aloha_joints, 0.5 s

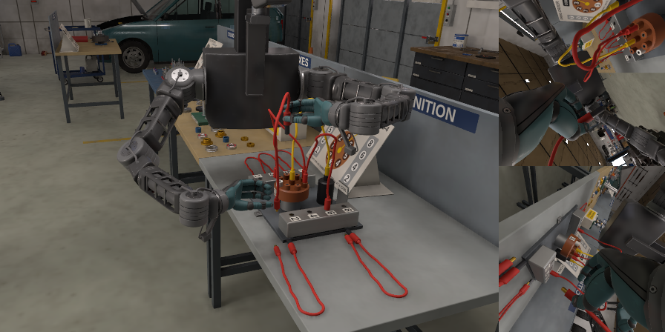R joints 52 29 -55 70 -40 92 6, 508 -22 962, 7 99 -11, -100 8 2, 30, tips 15 24 124, 21 69 125, 4 69 125, -12 70 122. L joints 89 34 -83 78 -7 103 10, 440 41 1175, -32 -94 -14, 95 -32 0, 8, tips 16 -37 123, 21 -60 125, 4 -60 125, -12 -55 121. Torso joints 304. Base. Camera 1521 -225 1500, -91 14 -39, 14 99 2
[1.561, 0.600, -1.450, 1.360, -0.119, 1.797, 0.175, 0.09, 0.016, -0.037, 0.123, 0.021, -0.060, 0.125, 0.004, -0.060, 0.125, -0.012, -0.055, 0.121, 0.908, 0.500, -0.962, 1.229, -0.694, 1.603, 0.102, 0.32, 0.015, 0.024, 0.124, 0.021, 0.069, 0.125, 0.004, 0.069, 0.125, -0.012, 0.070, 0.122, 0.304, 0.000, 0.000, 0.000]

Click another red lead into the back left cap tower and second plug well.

[1.561, 0.600, -1.449, 1.360, -0.120, 1.797, 0.174, 0.00, 0.017, -0.055, 0.115, 0.021, -0.047, 0.120, 0.004, -0.054, 0.123, -0.012, -0.055, 0.121, 1.013, 0.392, -1.024, 1.057, -0.706, 1.701, 0.214, 0.19, 0.015, 0.027, 0.124, 0.021, 0.068, 0.125, 0.004, 0.067, 0.126, -0.012, 0.069, 0.122, 0.304, 0.000, 0.000, 0.000]
